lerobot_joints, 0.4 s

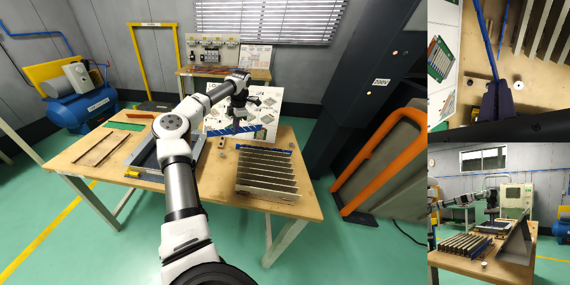R joints -23 105 91 64 77 96 36, 868 -104 142, 1 1 -100, -98 -22 -1, 3. Torso joints 548. Base. Head 0 39. Camera 256 0 551, 78 0 -63, 0 -100 0
{"j1.pos": -23.1, "j2.pos": 104.8, "j3.pos": 90.6, "j4.pos": 63.8, "j5.pos": 77.2, "j6.pos": 95.9, "j7.pos": 36.0, "grip.pos": 3, "t1.pos": 548.1, "forward.pos": 0.0, "left.pos": 0.0, "turn_left.pos": 0.0, "pan.pos": 0.0, "tilt.pos": 39.0}

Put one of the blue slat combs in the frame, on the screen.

{"j1.pos": -36.6, "j2.pos": 105.5, "j3.pos": 90.9, "j4.pos": 67.1, "j5.pos": 76.1, "j6.pos": 96.2, "j7.pos": 25.6, "grip.pos": 0, "t1.pos": 548.2, "forward.pos": 0.1, "left.pos": 0.1, "turn_left.pos": 0.0, "pan.pos": -0.1, "tilt.pos": 39.0}
